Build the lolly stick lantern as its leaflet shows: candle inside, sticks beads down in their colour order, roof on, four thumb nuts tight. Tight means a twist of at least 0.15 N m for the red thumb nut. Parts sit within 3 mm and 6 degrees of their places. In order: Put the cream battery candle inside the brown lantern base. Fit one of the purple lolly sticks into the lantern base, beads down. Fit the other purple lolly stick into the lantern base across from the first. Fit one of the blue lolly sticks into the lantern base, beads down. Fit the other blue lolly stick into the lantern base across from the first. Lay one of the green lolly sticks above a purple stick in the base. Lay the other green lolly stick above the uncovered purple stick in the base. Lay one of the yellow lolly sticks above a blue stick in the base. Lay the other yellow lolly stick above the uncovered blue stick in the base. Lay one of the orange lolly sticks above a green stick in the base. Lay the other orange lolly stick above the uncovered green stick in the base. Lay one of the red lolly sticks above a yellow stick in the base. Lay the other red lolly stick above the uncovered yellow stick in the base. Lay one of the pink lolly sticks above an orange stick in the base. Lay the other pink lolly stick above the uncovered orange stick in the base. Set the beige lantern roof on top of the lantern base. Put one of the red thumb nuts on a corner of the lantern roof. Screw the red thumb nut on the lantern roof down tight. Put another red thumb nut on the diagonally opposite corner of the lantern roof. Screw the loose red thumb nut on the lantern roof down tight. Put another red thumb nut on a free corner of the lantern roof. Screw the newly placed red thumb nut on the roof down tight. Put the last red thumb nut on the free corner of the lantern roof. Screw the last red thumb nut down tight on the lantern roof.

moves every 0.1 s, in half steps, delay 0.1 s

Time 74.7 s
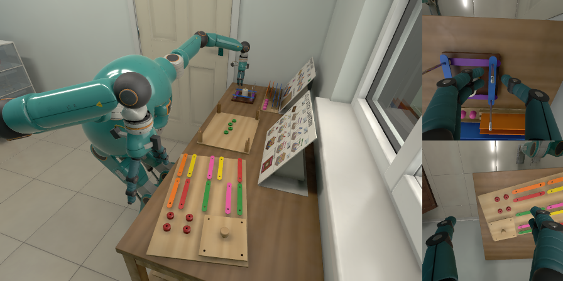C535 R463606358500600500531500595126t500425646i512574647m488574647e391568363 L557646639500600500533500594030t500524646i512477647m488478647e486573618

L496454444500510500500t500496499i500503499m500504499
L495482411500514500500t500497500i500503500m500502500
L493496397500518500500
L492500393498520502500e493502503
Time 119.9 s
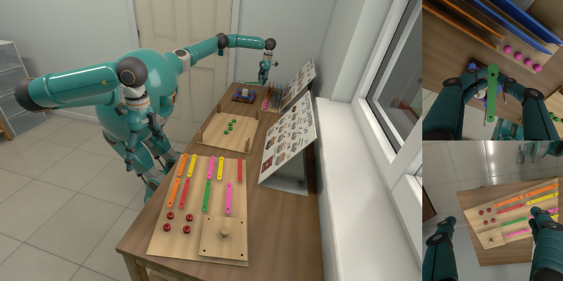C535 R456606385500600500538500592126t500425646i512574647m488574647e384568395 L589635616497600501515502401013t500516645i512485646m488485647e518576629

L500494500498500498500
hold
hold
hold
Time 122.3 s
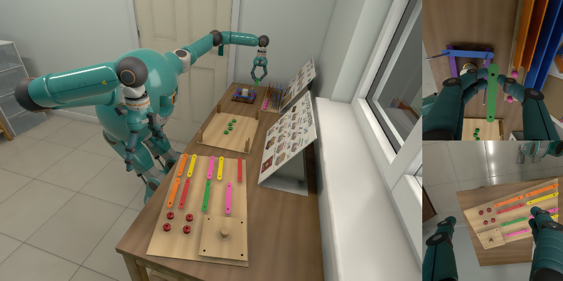C535 R456606385500600500538500592126t500425646i512574647m488574647e384568395 L583634624500600501595500470013t500516645i512485646m488485647e509574636

hold
L495502507
L489504516
L486504522
L486504520
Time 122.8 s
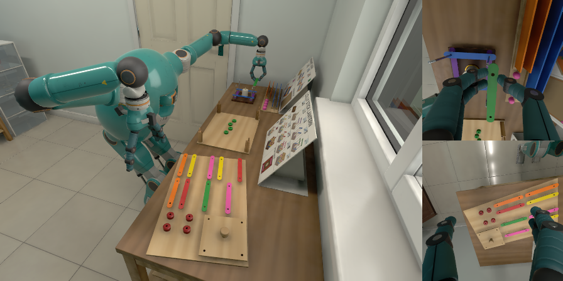C535 R456606385500600500538500592126t500425646i512574647m488574647e384568395 L582634627500600501595500469013t500516645i512485646m488485647e508574637

L492506511
L497506506
L500508502
L500510502
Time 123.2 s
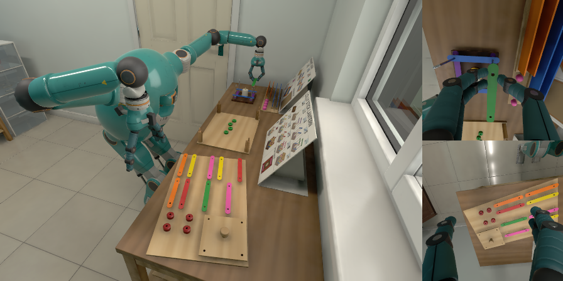C535 R456606385500600500538500592126t500425646i512574647m488574647e384568395 L580635629500600500595500469013t500516645i512485646m488485647e506573638

L500512500
L500512500
L500508500
L500504500
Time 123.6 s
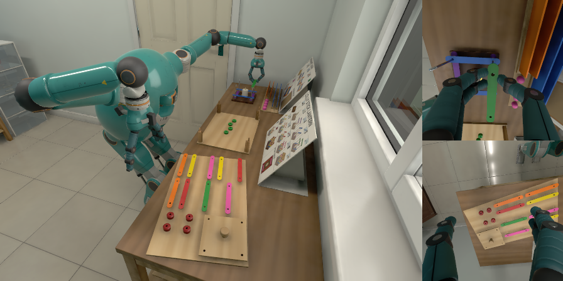C535 R456606385500600500538500592126t500425646i512574647m488574647e384568395 L580638629500600501595500469013t500516645i512485646m488485647e506574638

hold
hold
hold
L500510500
L500526500
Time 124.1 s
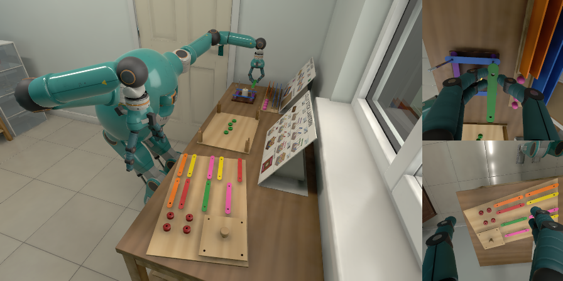C535 R456606385500600500538500592126t500425646i512574647m488574647e384568395 L580638629500600501595500469013t500516645i512485646m488485647e506574638

L500550498
L500566498
L500560500
L500544500t500494498i500505498m500506498
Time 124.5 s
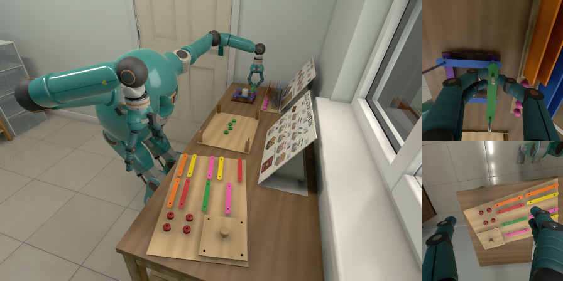C535 R456606385500600500538500592126t500425646i512574647m488574647e384568395 L580648629500600501595500469013t500516645i512485646m488485647e507575638

L500526500t500498499i500502499m500502499
L500514500t500501500i500499500m500499500
Lt500502500i500498500m500498500
Lt500503500i500496500m500496500
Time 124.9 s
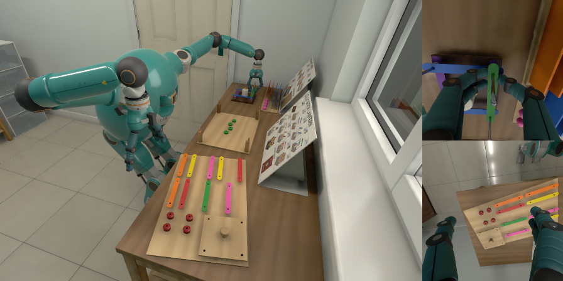C535 R456606385500600500538500592126t500425646i512574647m488574647e384568395 L580655629500600501595500469015t500517645i512485646m488484647e508577637

Li500497500m500497500
hold
hold
Li500499500
L500496500
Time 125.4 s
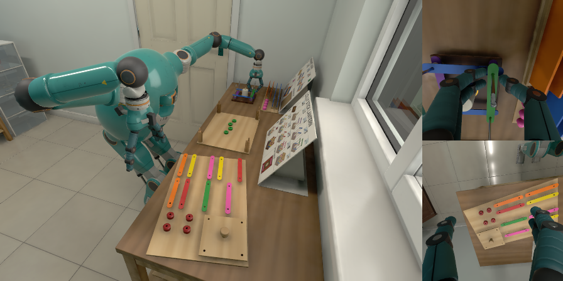C535 R456606385500600500538500592126t500425646i512574647m488574647e384568395 L580655629500600500595500469021t500520645i512482646m488481647e508577637

L500478500
L500456500t500501500
L498426500
L497408495
